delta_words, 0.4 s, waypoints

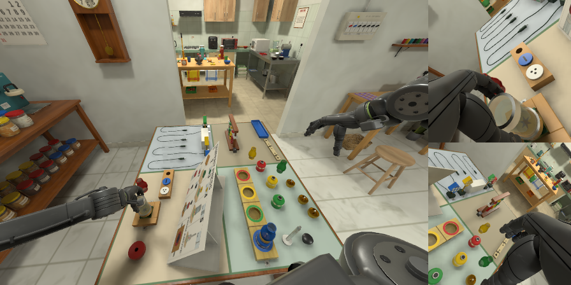R 326 280 334, 0 100 0, -35 0 94, 81, tips 13 -10 103, 18 89 104, 3 90 105, -11 90 102, -24 88 86. L -307 562 289, 3 100 -2, 23 -2 -97, 57, tips 12 -4 105, 21 -73 105, 5 -74 105, -8 -34 50, -18 -34 45. Base. Camera 685, 0 64 76, 100 0 0

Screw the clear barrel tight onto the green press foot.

R down 1 away 1 tipaway 0 L right 4 down 1 away 3 ccw 45 close 1t500499500i499500500m501500500r500500503l501501502 B500500500
